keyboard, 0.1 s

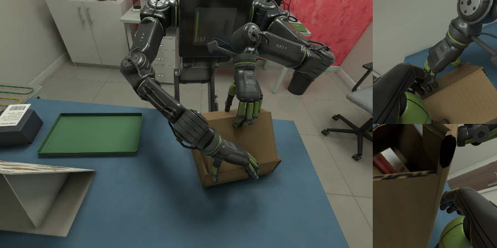R 155 493 263, 16 94 -31, 98 -10 20, 88, tips 11 -5 124, 20 99 125, 4 98 126, -13 99 122, -27 99 105. L 156 389 404, -15 98 -12, -22 8 97, 57, tips 15 -11 124, 21 -83 126, 5 -83 125, -12 -83 122, -28 -86 110. Base. Camera 1367, 3 73 68, 100 -4 0

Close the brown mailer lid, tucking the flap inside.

R> a1 w1 x1 L> d1 f8 s3 k3 l1 x3
